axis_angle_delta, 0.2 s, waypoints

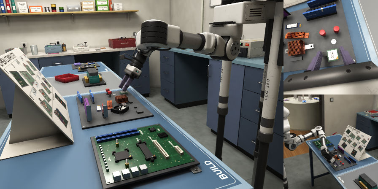R 662 -237 37, 59 9 -80, 14 -99 0, 54. Base. Camera 805 848 335, -21 -93 -30, -97 23 -5

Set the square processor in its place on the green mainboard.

position: -0.3 -0.3 -0.6
base: 0.0 0.0 0.0
